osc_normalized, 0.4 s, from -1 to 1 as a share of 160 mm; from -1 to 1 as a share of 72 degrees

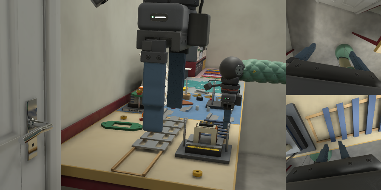R 562 -462 64, 1 1 -100, -3 -100 -1, 33. L 605 468 321, 0 0 -100, 0 -100 0, 110. Base. Camera 518 893 422, 26 -95 -19, -96 -27 4

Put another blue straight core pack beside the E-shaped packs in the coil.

[-0.002, 0.004, -0.102, 0.000, 0.000, 0.000, 0.41, 0.000, 0.002, -0.001, 0.000, 0.000, 0.000, -1.00, 0.000, 0.000, 0.000]
